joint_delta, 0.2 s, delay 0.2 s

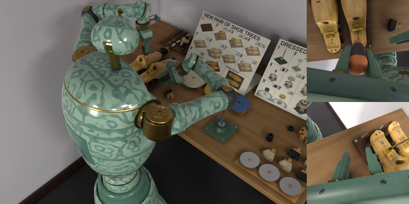R joints 89 12 -93 86 -70 70 -132, 376 116 961, -51 60 -62, 31 80 51, 33. L joints 110 59 -80 123 152 -129 -82, 395 249 1080, 0 0 -100, -26 -97 0, 29. Torso joints 298. Base. Camera -345 -805 1982, 41 57 -71, 77 -63 -6

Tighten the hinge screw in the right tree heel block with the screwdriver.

R499500500499500500498500 L410490602501531423013490 B500500500
